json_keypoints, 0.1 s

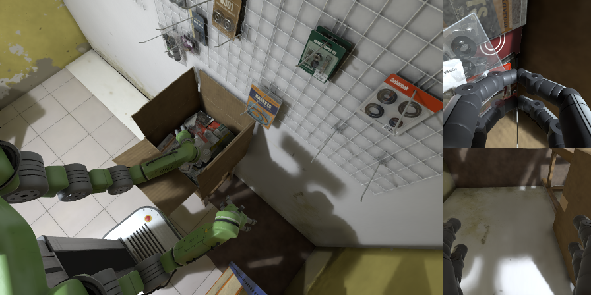R 522 -256 898, 34 4 -94, -10 99 0, 126, tips 18 -74 147, 18 74 147, -18 74 147, -18 -74 147. L 610 245 767, 32 70 -64, -14 70 70, 0, tips 19 4 145, 18 -5 145, -18 -4 146, -18 6 146. Camera 369 -281 1913, 27 26 -93, 75 -66 3
{"right": {"points": [480.6, -260.5, 1010.6, 529.2, -328.9, 897.9, 514.2, -183.6, 897.9], "thumb": [18.4, -73.8, 146.7], "index": [18.4, 73.7, 146.7], "middle": [-18.4, 73.7, 146.7], "ring": [-18.4, -73.7, 146.7]}, "left": {"points": [571.4, 161.2, 843.6, 608.3, 252.2, 773.9, 611.0, 238.1, 759.9], "thumb": [19.2, 3.9, 144.7], "index": [18.4, -4.7, 145.0], "middle": [-18.4, -4.3, 145.7], "ring": [-18.4, 6.1, 145.5]}}

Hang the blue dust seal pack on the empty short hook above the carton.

{"right": {"points": [480.8, -260.5, 1010.4, 529.4, -329.0, 897.8, 514.4, -183.6, 897.7]}, "left": {"points": [570.7, 159.7, 848.8, 607.6, 250.7, 779.1, 610.3, 236.7, 765.1], "thumb": [18.1, -17.0, 131.7], "index": [18.4, 26.3, 124.0], "middle": [-18.4, 29.7, 121.7], "ring": [-18.4, -26.9, 122.6]}}
